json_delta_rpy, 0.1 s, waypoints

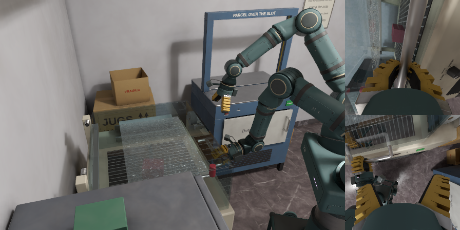R 574 -205 1077, 23 11 -97, 45 -89 0, 87. L 563 -6 919, 84 48 -25, -22 -12 -97, 7. Camera 516 889 1642, 23 -84 -49, -97 -25 -1

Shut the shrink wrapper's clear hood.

{"right": {"position": {"x": -0.5, "y": 0.7, "z": 0.3}, "grip": 0.99}, "left": {"position": {"x": -4.2, "y": -1.2, "z": -5.0}, "rotation": {"roll": 0.0, "pitch": 0.6, "yaw": -0.1}, "grip": 0.00}}
